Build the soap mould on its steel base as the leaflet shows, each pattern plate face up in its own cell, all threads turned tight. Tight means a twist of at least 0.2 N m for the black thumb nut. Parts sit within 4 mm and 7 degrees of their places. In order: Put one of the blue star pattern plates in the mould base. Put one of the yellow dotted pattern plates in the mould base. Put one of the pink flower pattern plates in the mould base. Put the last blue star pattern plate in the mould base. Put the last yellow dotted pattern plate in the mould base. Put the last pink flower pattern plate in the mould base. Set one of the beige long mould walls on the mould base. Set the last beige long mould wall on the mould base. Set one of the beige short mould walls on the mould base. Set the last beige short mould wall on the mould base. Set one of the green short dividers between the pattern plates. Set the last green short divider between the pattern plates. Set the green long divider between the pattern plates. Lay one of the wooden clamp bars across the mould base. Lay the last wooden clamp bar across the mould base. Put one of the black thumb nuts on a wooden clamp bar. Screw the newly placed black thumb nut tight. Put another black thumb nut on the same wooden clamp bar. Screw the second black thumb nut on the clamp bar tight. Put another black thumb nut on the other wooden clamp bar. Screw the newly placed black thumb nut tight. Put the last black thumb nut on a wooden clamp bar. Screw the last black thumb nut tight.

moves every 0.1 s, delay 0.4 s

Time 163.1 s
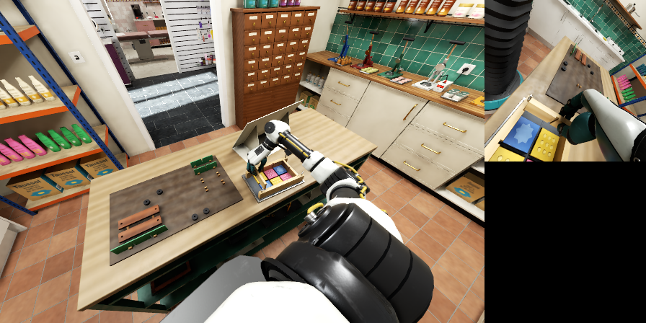C545 R518645379502600500409502460006t515536624i524556626m507557625r490543556l478542551e574595321 E460546

R500501499
R500502499
R500503499
R499503499
R499503499
R499503499
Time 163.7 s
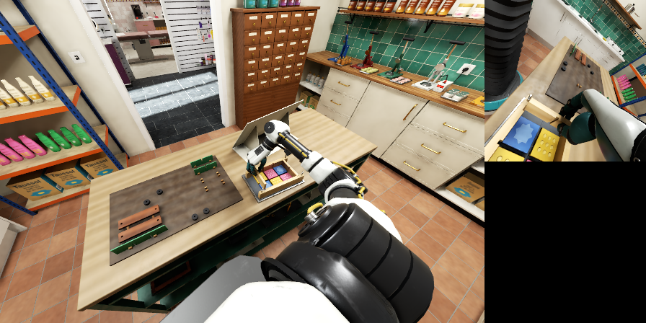C545 R518645379502600499409501460006t515536624i524556626m507557625r490543556l478542551e573596321 E460546

R500502499
hold
R499500500
hold
hold
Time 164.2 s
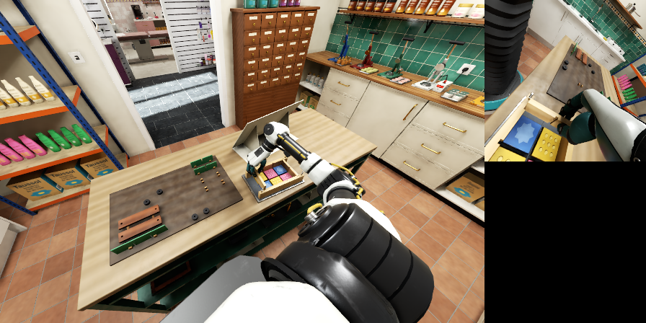C545 R518647379502600499409501459006t515536624i524556626m507557625r490543556l478542551e572597321 E460546

R499494500
R499490500
R499487500
R499487499
hold
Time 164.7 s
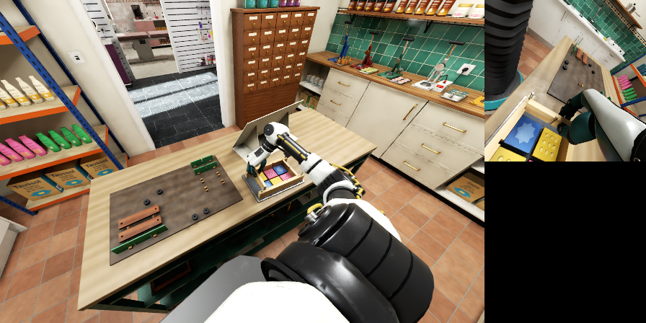C545 R518648379502600499409501459006t515536624i524556626m507557624r490543556l478542551e572597321 E460546

R500495498
hold
hold
hold
R499499499i497488495
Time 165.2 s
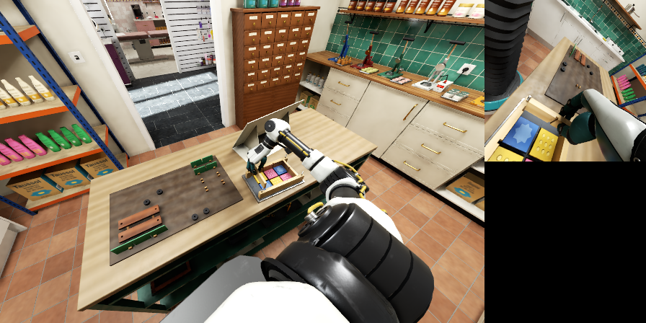C545 R518643379502600499409501459006t515536624i524556626m507557625r490543556l478542551e573595321 E460546

R499501499499499499500
R499502498498499499500
R499503498498499499500
R500503498
R499503499
R500503499
R500503499
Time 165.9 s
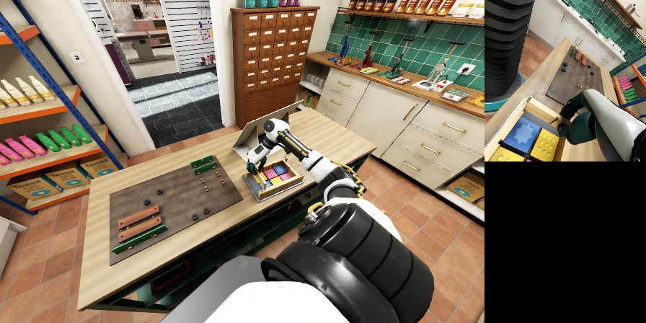C545 R518644379502600498409501459006t515536624i523556626m507557625r490543556l478542551e572596322 E460546

R500503499
R499503499
R499502499
hold
hold
